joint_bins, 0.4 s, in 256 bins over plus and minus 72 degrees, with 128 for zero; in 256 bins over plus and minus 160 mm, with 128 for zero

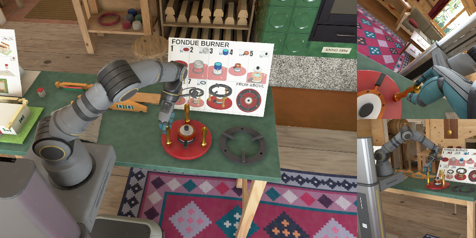R joints 74 47 43 94 144 -91 2, 285 -259 108, 1 0 -100, -94 34 -1, 9, tips 13 25 104, 13 54 105, 6 38 53. Torso joints 572. Base. Camera -402 -422 936, 66 12 -74, 14 -99 -3

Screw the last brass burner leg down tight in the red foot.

125 124 130 136 114 130 111 33 126 119 130 127 137 130 128 128 128 128 128 128 128
